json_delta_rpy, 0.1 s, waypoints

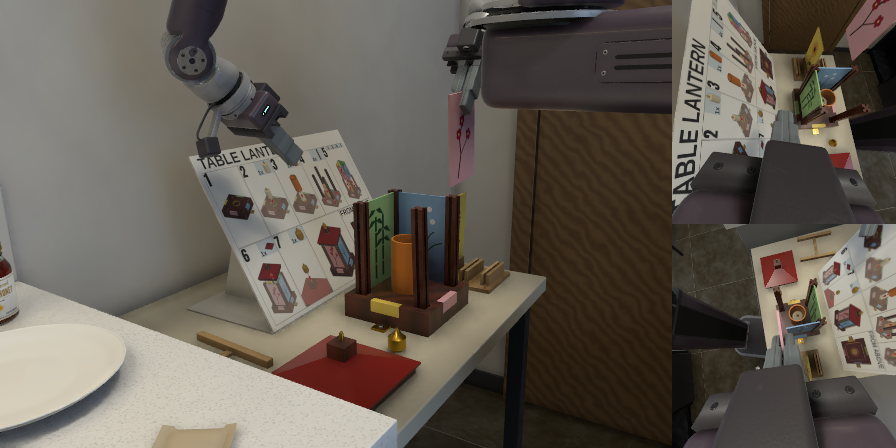R 357 -63 329, -15 56 -82, 97 25 0, 6. L 492 179 263, 4 -72 -69, -100 -6 0, 0. Base. Camera -243 681 387, 75 -60 -26, -63 -78 -3

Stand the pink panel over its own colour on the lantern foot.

{"right": {"position": {"x": -14.2, "y": 47.3, "z": 4.4}, "rotation": {"roll": 3.7, "pitch": -0.7, "yaw": 1.4}, "grip": 0.00}, "left": {"position": {"x": -0.2, "y": 0.2, "z": -0.5}, "rotation": {"roll": 0.0, "pitch": -0.1, "yaw": 0.6}}, "base": {"forward": 0.5, "left": 0.7, "turn_left": 0.0}}
